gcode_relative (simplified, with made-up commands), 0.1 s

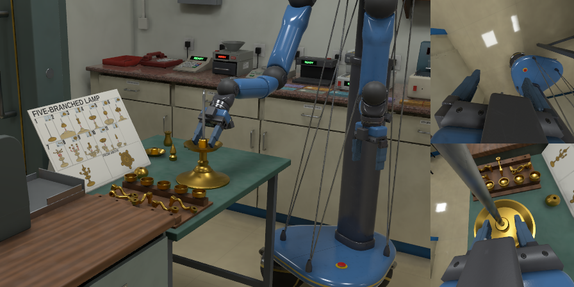R 692 78 137, 64 38 -67, 51 -86 0, 52. L 277 419 106, 0 0 -100, 0 -100 0, 94. Base. Camera 1578 1683 673, -48 -83 -28, -87 50 2

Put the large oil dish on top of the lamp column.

T1 G91 G1 X-2.5 Y-1.5 Z2.9
